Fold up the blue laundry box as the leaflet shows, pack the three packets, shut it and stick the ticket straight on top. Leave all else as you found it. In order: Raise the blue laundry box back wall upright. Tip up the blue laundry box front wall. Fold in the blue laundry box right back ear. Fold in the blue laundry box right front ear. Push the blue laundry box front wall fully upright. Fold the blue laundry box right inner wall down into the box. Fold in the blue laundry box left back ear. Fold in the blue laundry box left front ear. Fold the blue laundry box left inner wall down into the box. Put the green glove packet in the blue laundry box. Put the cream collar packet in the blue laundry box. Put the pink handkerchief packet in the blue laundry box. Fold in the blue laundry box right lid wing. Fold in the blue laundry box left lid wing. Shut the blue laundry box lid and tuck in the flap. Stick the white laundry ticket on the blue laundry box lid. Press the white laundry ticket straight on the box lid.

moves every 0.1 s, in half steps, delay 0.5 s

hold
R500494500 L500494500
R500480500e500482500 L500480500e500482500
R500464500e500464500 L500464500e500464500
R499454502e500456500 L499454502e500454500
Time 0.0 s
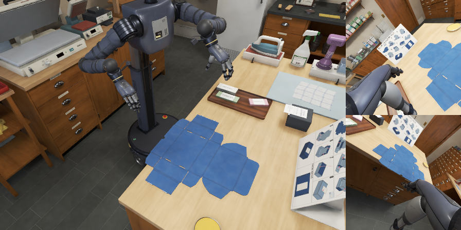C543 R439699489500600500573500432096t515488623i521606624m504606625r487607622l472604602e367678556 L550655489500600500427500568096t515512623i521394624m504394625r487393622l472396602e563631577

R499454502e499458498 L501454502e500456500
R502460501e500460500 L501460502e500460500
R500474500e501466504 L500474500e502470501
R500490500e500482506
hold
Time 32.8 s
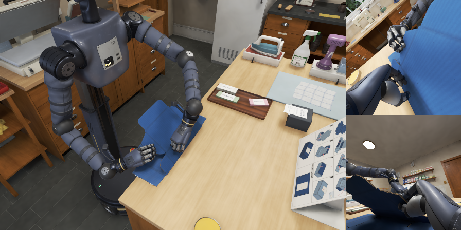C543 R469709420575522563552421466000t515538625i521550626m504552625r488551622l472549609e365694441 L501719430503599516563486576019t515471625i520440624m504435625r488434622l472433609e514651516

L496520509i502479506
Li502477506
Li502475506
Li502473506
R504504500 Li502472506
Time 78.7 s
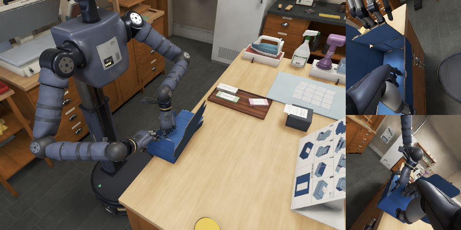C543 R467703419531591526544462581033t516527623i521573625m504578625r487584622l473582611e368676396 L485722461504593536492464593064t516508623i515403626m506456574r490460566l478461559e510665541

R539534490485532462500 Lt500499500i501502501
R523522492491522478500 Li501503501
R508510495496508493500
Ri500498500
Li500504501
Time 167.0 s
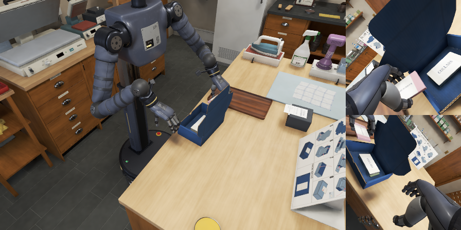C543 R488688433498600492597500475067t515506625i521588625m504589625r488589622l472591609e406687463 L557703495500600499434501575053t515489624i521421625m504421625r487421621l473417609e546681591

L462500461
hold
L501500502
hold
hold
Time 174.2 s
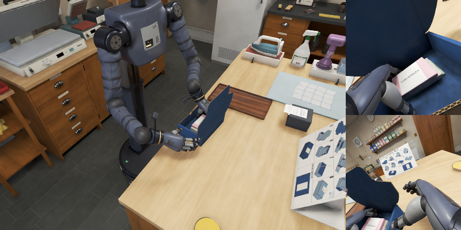C543 R515700430565542563571496430091t515494624i521600625m504600625r488601622l473599605e419695478 L541727478502600497422503563096t514510624i521400626m504398625r487398622l472399604e531689575

R517504567i500495502e472496526 Lt501484503i500504501m500504500
R540498557e493500511 Lt501485503m501505500
R559494539i501494502e524506501 Lt501488503m501505500
R572492518e536506478 Lt501490503i500499500m501504501
R574494504i502495501e539504462 Lt502491502i500498499
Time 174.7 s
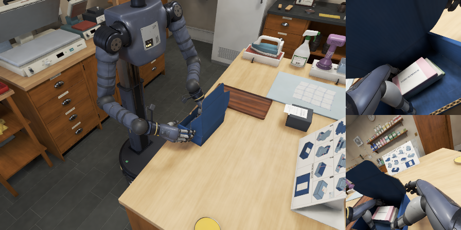C543 R508701444565542563571496429093t515494624i521603624m504601625r488601622l473599605e406694488 L541727478503600497422504563095t514509624i521400626m504398626r487398622l472399604e531689575

R563498491500500500500e541504465 Lt502492502m501502501
R545500488i501501500
Ri500503499 Lt501494502i500498500
R505502496i499503499 Lt501496501i500498500m501501501
R492502499m501502500 Lt501497501i500498500
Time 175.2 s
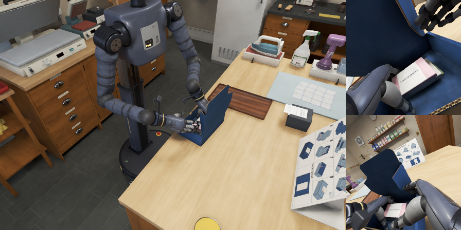C543 R519700457565542563571496429090t515494624i520598626m504600625r488601622l473599605e407695490 L541727478502600498422503563091t513507624i521404627m503399625r487398622l472399604e531689575

R476502502m501503500
R457502502i500501500m500503499 Lt501494501
R445502497 Lt501492502i500501500m500501501
R442504484m500499500 Lt501492502
R438500473i500501499 Lt501493502
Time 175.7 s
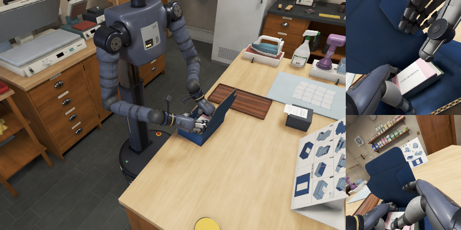C543 R527699456566542563571496429090t515494624i522598626m504598626r488601622l473599605e413695485 L541727478502600497422503563093t514508624i521401626m504399625r487398622l472399604e531689575

R431492467 Lt501494501i500497499
R441490474 Lt501493502
R471496488 Lt501492502i500497500
R496500495i500500501 Lt502493502
Lt502492502
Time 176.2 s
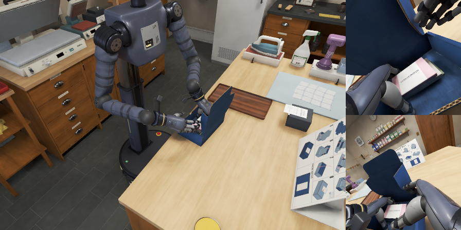C543 R515700455566542563571496429092t515494624i521600626m504601625r488601622l473599605e402693487 L541727478502600497422503563092t514508624i521403627m504399625r487398622l472399604e531689575

Lt502493502
Ri500499500 Lt501495501i500499500
L500518503t501496501i500498500
L500494503t501497501m501500501
R503500500497500503500 L500468503t501498501i500499500
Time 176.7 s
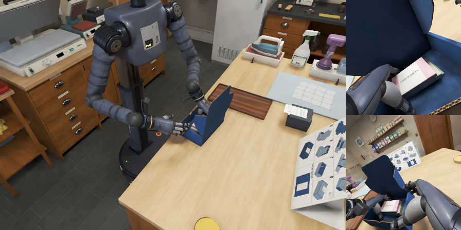C543 R503698451566542563571495429091t515494624i521601625m504600625r488601622l473599605e393690486 L541727478502600497422503563092t514508624i521402626m503399625r487398622l472399604e531689575

R496496511483498517500e491494495 L503442503t501498501m500501500e516490494
R490492522469498531500e487490487 L502432506t500503499i500499499m500499499e522488492
R488490526463498536500e492492484 L505436509
R493494516474498525500 L504462507
Lt500501500
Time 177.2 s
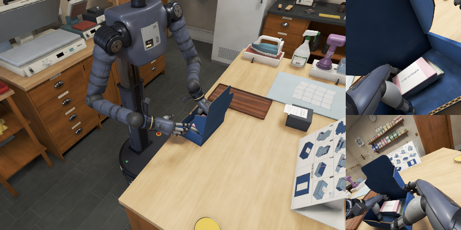C543 R504698450565542563571496429091t515494624i521600626m504600625r488601622l473599605e393690486 L541726478501600499422502563091t514506625i521400626m504399626r487398622l472399604e531689575

hold
hold
hold
R504496523477498522500 L507462518497504500500
R509494542452496543500 L517430536492506499500
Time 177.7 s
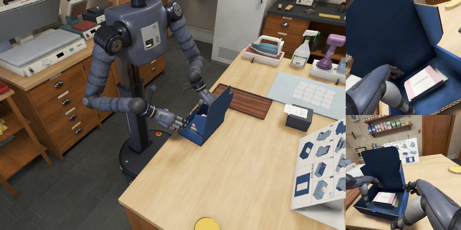C543 R501697454552569551573496432091t515494624i521600626m504600625r488601622l473599605e391689483 L542712480502600498422503563094t515508624i521399625m504398625r487398622l472399604e535687573

R522494544451498544500 L527430553482510497500
R536498543460500536500e584526492 L530448564473514496500
R546502542464498532500 L532454572468518496500
R549504543466498531500 L533456577466518497500e525458648
R549506543466498531500 L531456578468516496500e520442655
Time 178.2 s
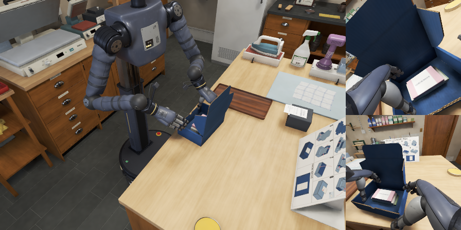C543 R501698457543579543574496433091t515494624i521600626m504600625r488601622l473599605e392689482 L543707482502600496424504564095t515508624i521399625m504398625r487398622l472399604e536687574

R551506539469498529500t500499500i500501500m500501500r500501500e602500488 L535458575465516495500e508426653
R554514512481498518500e576490470 L544460562458522496500e485424643
R557524481t500499500i500501500m500502500r500501500l499502499e550484453 L555460550451526494500e469428622
R556528464498500501500t500499500i500501500e535484460 L560460544450526493500e479426596
R553528463 L561464538450524493500e504418567
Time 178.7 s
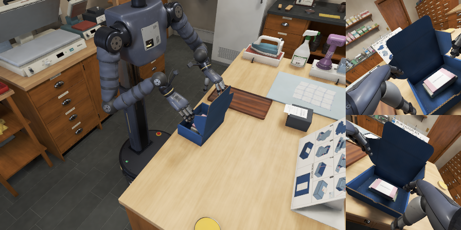C543 R511699467513599511576497435091t515494624i521600626m504600625r488601622l473599605e415694479 L551693499503595470434524571095t515508624i521399625m504398625r487398622l472399604e543681603

R536518478 L543476527465516495500
R515508493 L519492513
L504500502
hold
hold
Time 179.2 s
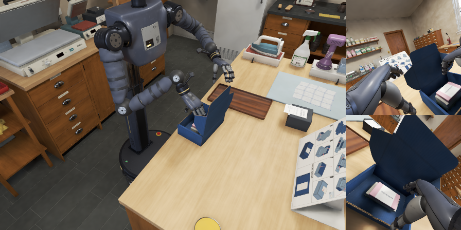C543 R525704466501600498577498436095t515492624i521602625m504602625r488602622l472600605e433692471 L564680513497575434451557567095t515508624i521399625m504398625r487398622l472399604e540661638

hold
hold
R500498503 L503502500
hold
hold
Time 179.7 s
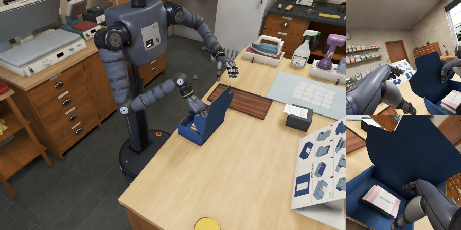C543 R528705464501600498577498436095t515492624i521602625m504602625r488602622l472600605e436692471 L567678515495568427455564562095t515508624i521399625m504398625r487398622l472399604e542652642

hold
hold
Li500499500m500501500
Lt500501500i499499500m500513499r500505500l500501500
Lt500502499i497497499m500537490r500526497l501514505
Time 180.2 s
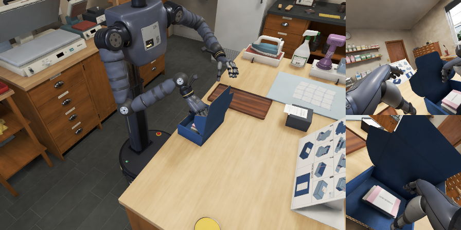C543 R528705464501600498577498436095t515492624i521602625m504602625r488602622l472600605e436692471 L568678515495568427455564562095t515508624i521399625m504398625r487398622l472399604e542653642

Lt500503499i495497499m501552467r502556475l504543501
Lt501503499i496497499m502542453r503553454l507560477
Lm502521462r505532453l506545454
Lr502506472l504518457
Lt500501500m500501494r500501488
Lm500500498r500500494l501500495
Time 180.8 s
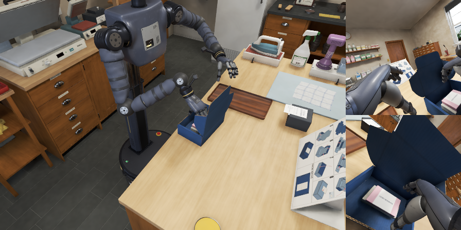C543 R528705464501600498577498436095t515492624i521602625m504602625r488602622l472600605e436692471 L568678515495568427455564562085t515510624i519397625m504425620r487416621l473407607e542653642

R500512500 L505498488490504501500t499488502i499506502l501499498
R499542498 L519494458469514500500i499511502
R500568497 L533494431450520500500t500488501i500512501l500499498
R503578497 L540492420443524501500t500490500i500511500
R503574497502500499500 L531494419449524501500t500492499i500509499
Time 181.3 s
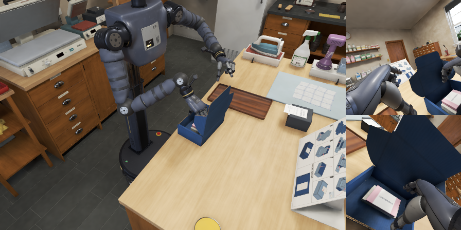C543 R528705464501600498577498436095t515492624i521602625m504602625r488602622l472600605e436692471 L568678515495568427455564562072t515513623i516394624m506457575r490459569l478461562e542653642

R499562498 L512492424460520499500t500493500i500507500m500500499r500500499
R497550500 L490494432472514498500t500499500i500501500m500501500r499500500
R497536500 L472496442486506496500t500499500i500501500m500500501
R498524501 L467500455496502495500m500500501r500500501
R497524503 L481500477
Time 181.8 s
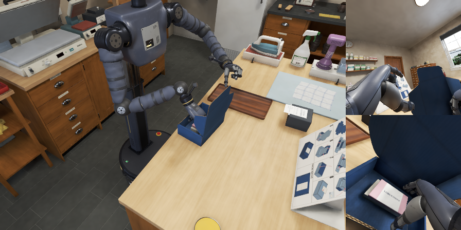C543 R529720464501600499577498436095t515492624i521602625m504602625r488602622l472600605e432693473 L574676500482538409463583542048t515496625i515410625m506456574r490460566l479461560e550660628

Rm500501500 L498502491
Rt501502501
Rm500501501
Rt502503501
Rt502504501m500502501
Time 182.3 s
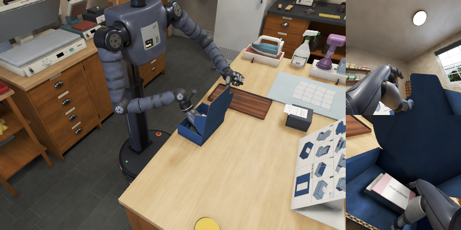C543 R529727464503600499577497436096t514491624i521602625m504601625r488602622l472600605e429694475 L569674484473522406469590530042t515492624i515414625m506457575r490460566l479461559e553670608

Rm501502501
L505502496
Rt503505501
Rm501502502
Rt503505502
Rt503506502
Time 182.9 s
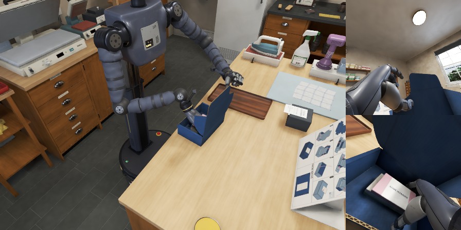C543 R529727464503600499577497436096t514490624i521602625m504601625r488602622l472600605e429694475 L569674484474522406469590530041t515492624i515414625m506457575r490460566l479461559e552671608

L496502483
L485502466499500498500
R497524500t504506502 L480504457
Rm501502500 L480504457499500496500
L487502475494504474500
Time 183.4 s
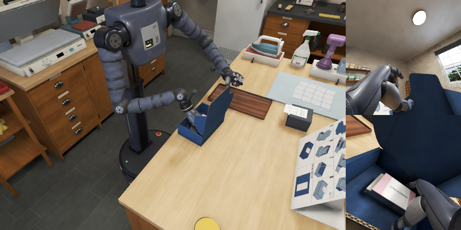C543 R529727464503600498577497436096t514490624i521602625m504601625r488602622l472600605e429694475 L569674484474522406469590530041t515492624i515414625m506457575r490460566l479461559e553671608

L494502500487510451500
L497504513483514439500
Rt503506502 L499506514483516436500
L500510513484516435500
L500514513483516433500
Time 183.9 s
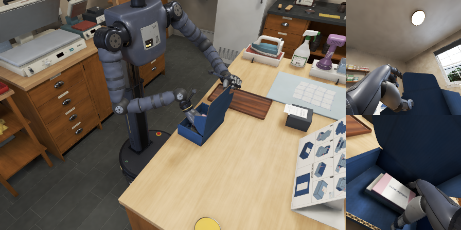C543 R529727464503600498577496436095t515491624i521602625m504602626r488602622l472600605e429694475 L565674476474522406471591529041t515492624i515414625m506457575r490460566l479461559e551674602

L500522513482516432500t487502500i502502501
L502530512483516433500t485504500i503503501
L502544509489510452500t484506499i503504501
L501556504t486509499i503504501
L503564500504498507500t488512498
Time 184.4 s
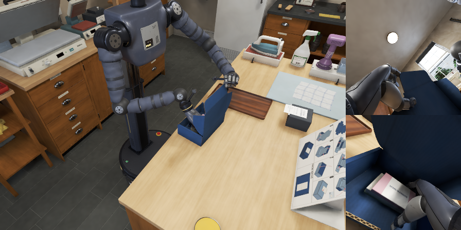C543 R529727464503600498577497436095t515492624i521602625m504602625r488602622l472600605e429694475 L562675479474522406524596515041t525491624i513413625m506457575r490460566l479461559e557670597

Rm500500501 L505564496509492529500t491514499
Rt504505501 L504558492513488544500t493515499i503506500
L504548492514488548500t501503500i502503500m500500499
L505532493511492535500t504490500i501509500m500500498r500500498l500500499
L505516496506496513500t506477499i500519500m500500497r500500497l500500497
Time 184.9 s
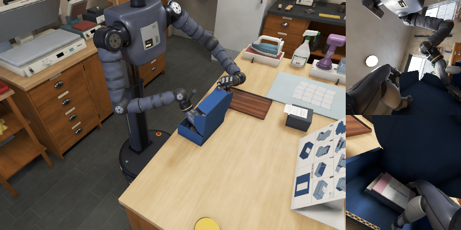C543 R529727464503600499577497436095t515492624i521602625m504602625r488602622l472600605e429694475 L560682482474521406564577500034t515484624i514412625m506457575r490460566l479461559e559668593

L506490508501500492500t505471495i501530498m500500497r500500497
L513466525496504477500t502510501i500504500m500500502r500500501l500500501
L531460547l500500502
Rt503507502 L547470562500500500500i499486500
L539484546l500500501
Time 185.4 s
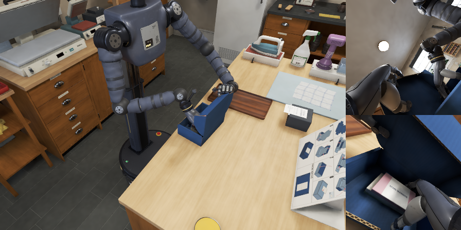C543 R529727464503600499577497436096t515491624i521602625m504602625r488602622l472600605e429694475 L560693482474521406535593511043t511490624i516408625m506457574r490460566l479461559e553675592

Rt504508502 L517494517501500504500i500498500
Rm501500500 Li500501500
hold
hold
hold
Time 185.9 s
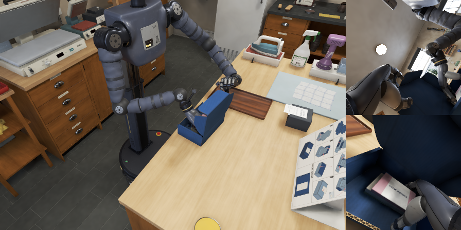C543 R529727464503600498577497436096t515491624i521602625m504602625r488602622l472600605e429694475 L565686491475522406543590509039t515489625i515416625m506457575r490460565l478461559e556669601

hold
Rt504509502 L505504496
Rm500500501
hold
hold
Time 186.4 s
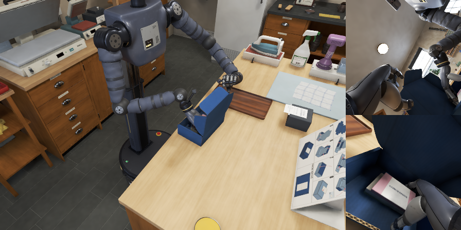C543 R529727464502600499577497436096t515491624i521602625m504602625r488602622l472600605e429694475 L566685494474522406542590510042t515492625i515414625m506457575r490460566l478461559e557669603

L508502509512494524500t500508500i500493500
Rt504509503m500499502 L510502521524488545500t500516500i500484500
L512502527529486554500t500517499i500484499
Rt504510503 L511502525529488554500
L512502524529488554500i500497499
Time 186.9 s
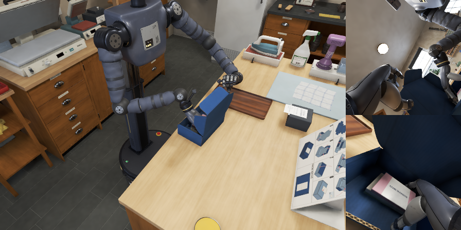C543 R529727464502600499577497436096t515491624i521602625m504602625r488602622l472600605e429694475 L567685494474522406542590510042t515492625i515414625m506457575r490460566l478461559e557669602

Rm501499501 L512502521529486554500
L511502522528486552500
L510506521528486552500
L504514515529486554500
Rt504508502 L496522508529488554500
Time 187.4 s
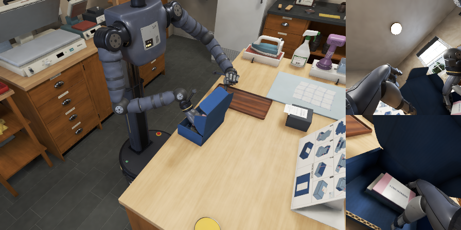C543 R529727464503600498577497436095t515492624i521602625m504602626r488602622l472600605e429694475 L568686500472532409501594533067t515509624i515399625m506457575r490460566l478461559e555666614

L491526505531488552500
Rm501499500 L493526504530486551500
L494526505528486552500
L494526505528486552500
L498524501528488549500
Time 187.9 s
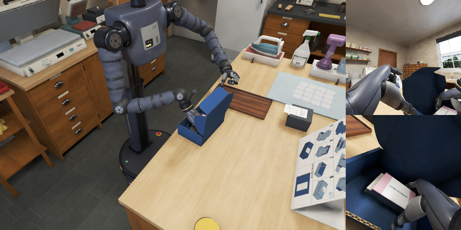C543 R529727464503600498577497436094t515492624i521602625m504602626r488602622l472600605e429694475 L569688506465540415453570553068t515510624i515397625m506457575r490460566l478461559e553658626

L504524492527490545500
L531522466516494528500
L552520441
Rt503508501m500498501 L523514434
L477510444502500499500
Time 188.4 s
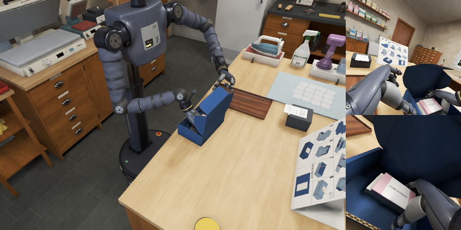C543 R529727464502600499577497436095t515492624i521602625m504602625r488602622l472600605e429694475 L566694508454542422422523558068t515510624i515397625m506457575r490460566l478461559e554653631

Rm500499502 L451506479
L449502511
Rt503510503 L445504525
L438508523
L431508505i501501500
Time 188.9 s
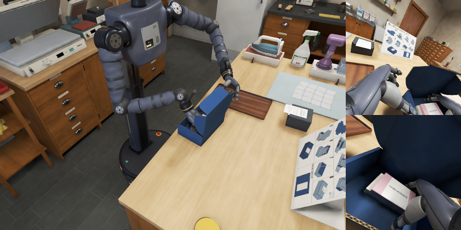C543 R529727463502600499577497436096t515491624i521602625m504601625r488602622l472600605e429694475 L570699497450541424418504557069t515510624i515397625m506456575r490460566l478461559e562651620

Rt504510502m501499501 L432506484
L443500459
L460494440i502501501
L484492428
L501494423
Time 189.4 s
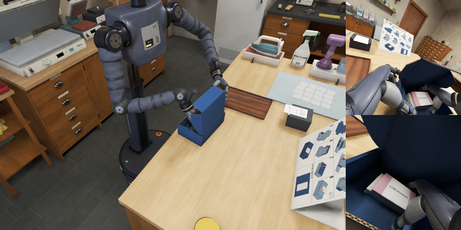C543 R529727464503600498577497436095t515492624i521602625m503601625r488602622l472600605e429694475 L555700500451542424417504556070t515510624i514394624m506456575r490460566l478461559e550662626

L513496432
L520500446
L518502469
L508504488i501498499
L501502504i500497499
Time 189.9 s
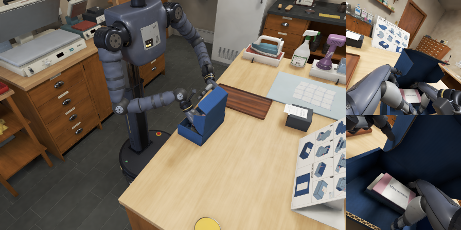C543 R529727464503600499577497436095t515492624i521602625m504602626r488602622l472600605e429694475 L544699488451542424417504556069t515510624i515397624m506456575r490460566l478461559e540676619

L496502514i500496499
Rt503510503 L493502532
Rm501498500 L491502549i499497499
L499502558
L510502562
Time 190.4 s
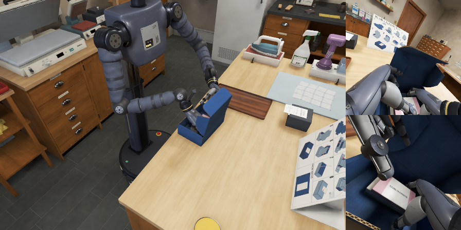C543 R529727464503600499577497436095t515492624i521602625m504602625r488602622l472600605e429694475 L547698479450542424417504556068t515510624i516399625m506456575r490460566l478461559e543678609

L517498570
L515492574i500501500
L509492548
hold
Rm501497502
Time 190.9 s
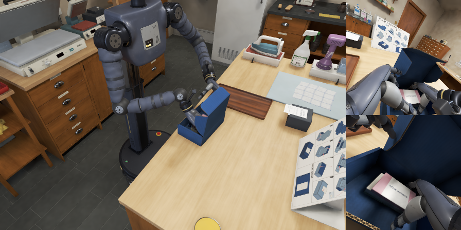C543 R529727464502600499577497436095t515492624i521602625m504602625r488602622l472600605e429694475 L545698492450542424417504556070t515510624i515395624m506456575r490460566l478461559e541675619

hold
hold
hold
hold
Rt503509502
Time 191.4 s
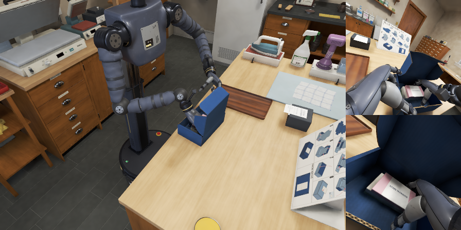C543 R529727464502600499577498436094t515493624i521602625m504602625r488602622l472600605e429694475 L547697504450542424417504556069t515510624i515396624m506456575r490460566l478461559e542665632

L503502497
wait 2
Rt502509502
Rm500497501
hold
L503504497t500498500i500503501
L506506498499504496500
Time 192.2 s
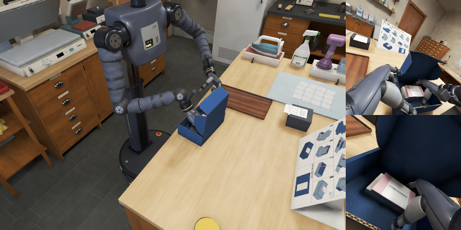C543 R529727464503600499577497436095t515492624i521602625m504602625r488602622l472600605e429694475 L547697504450542424418504556069t515510624i515396624m506456575r490460566l478461559e542665632

L506510498501510492500t500496501i500505502
L509512498502512490500
L509512498499512490500t500496501i500504501
L507512499499512490500t500488502i500511502m500500498r500500499l501500499
L507510499501512492500t500497500i500501500m500500499r500500501l501500500
L507510499501510492500t500498499i500501499
L507510499499510490500m500500501r500500501
Rm501498500 L507512499499512490500t500498499i500501499
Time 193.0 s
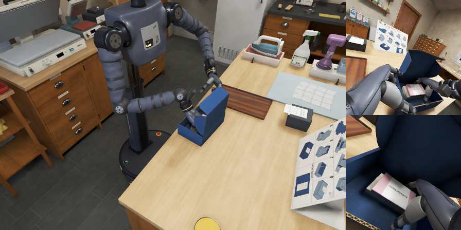C543 R529727464503600499577497436095t515492624i521602625m504602625r488602622l472600605e429694475 L548698504448545427422509562063t515506625i515401626m506456575r490460566l478461559e547661631

L509512498499512490500t500496500i500503500
L509512498501512492500t500495500i500504500
L507510499501512492500t500494500i500504500
L507510499499512490500i500504500
L506512500499512490500t500495500i500504500
